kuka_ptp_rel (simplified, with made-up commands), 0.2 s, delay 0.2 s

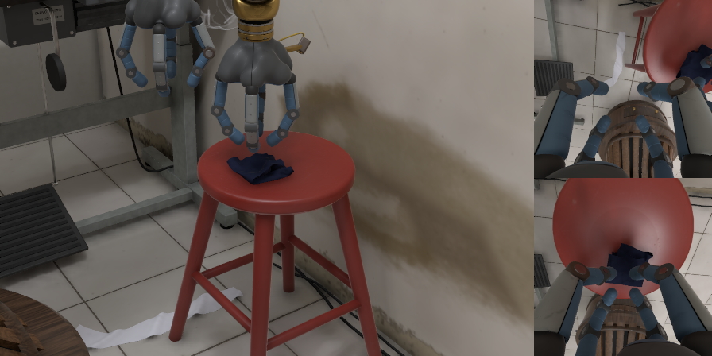R joints 14 63 -105 71 68 -69 -165, 671 27 518, 0 0 -100, -64 -76 0, 38, tips 0 -29 179, 29 0 179, 0 29 179, -29 0 179. L joints -63 53 101 103 -51 -89 100, 599 212 583, 0 0 -100, 81 -58 0, 73, tips 0 46 179, 46 0 179, 0 -46 179, -46 0 179. Torso joints 201. Camera -5 -967 1078, 51 72 -47, 82 -57 1

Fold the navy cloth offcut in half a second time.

R: PTP_REL {A1 1.62, A2 -0.06, A3 -0.71, A4 0.27, A5 -0.76, A6 -0.42, A7 0.04}
R: GRIP(28.8)
R: SET_thumb({thumb_x 0.0, thumb_y 1.2, thumb_z -1.0})
R: SET_index({index_x -3.9, index_y 0.0, index_z -2.2})
R: SET_middle({middle_x 0.0, middle_y -2.9, middle_z -1.7})
R: SET_ring({ring_x 3.9, ring_y 0.0, ring_z -1.8})
L: GRIP(73.1)
